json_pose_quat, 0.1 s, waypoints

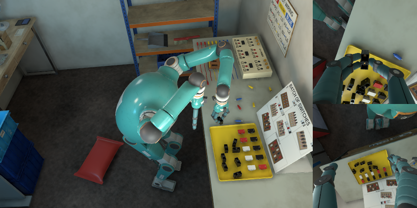R 320 -190 1153, 0 0 -100, 0 100 0, 126, tips 0 -75 146, 12 74 147, -12 74 147. L 418 3 907, 0 -1 -100, 77 64 -1, 15, tips 0 16 145, 12 -16 146, -12 -16 147. Base. Camera 484 -1022 2188, -28 62 -74, 95 28 -12
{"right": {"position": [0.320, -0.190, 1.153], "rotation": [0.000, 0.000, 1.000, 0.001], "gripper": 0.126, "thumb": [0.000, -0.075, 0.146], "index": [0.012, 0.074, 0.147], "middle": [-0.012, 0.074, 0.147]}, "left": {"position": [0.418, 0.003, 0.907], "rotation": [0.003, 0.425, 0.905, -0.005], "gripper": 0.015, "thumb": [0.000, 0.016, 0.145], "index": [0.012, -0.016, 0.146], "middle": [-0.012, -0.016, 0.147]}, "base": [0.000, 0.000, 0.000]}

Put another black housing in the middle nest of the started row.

{"right": {"rotation": [0.000, 0.000, 1.000, 0.000]}, "left": {"position": [0.406, 0.126, 0.908], "rotation": [0.003, 0.331, 0.944, -0.007], "gripper": 0.000, "thumb": [0.000, 0.013, 0.144], "index": [0.012, -0.013, 0.145], "middle": [-0.012, -0.013, 0.146]}, "base": [-0.001, 0.000, 0.000]}
